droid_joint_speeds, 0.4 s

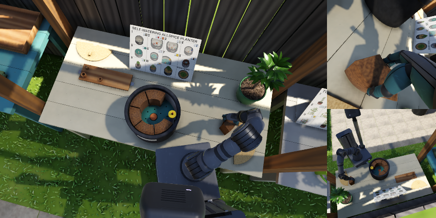R joints 68 34 11 113 22 44 -130, 278 -262 108, -14 -19 -97, 57 78 -24, 52, tips 13 8 105, 20 73 105, 5 73 105. Torso joints 577. Base. Camera 36 161 1395, 28 -4 -96, -14 -99 0

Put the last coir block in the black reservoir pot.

[-0.02, -0.39, 0.03, 0.06, -0.02, 0.32, 0.11, 0.54, 0.000, 0.000, 0.000, 0.000, 0.000, 0.000, 0.000, 0.000, 0.000, 0.000, 0.000, 0.000, 0.000]
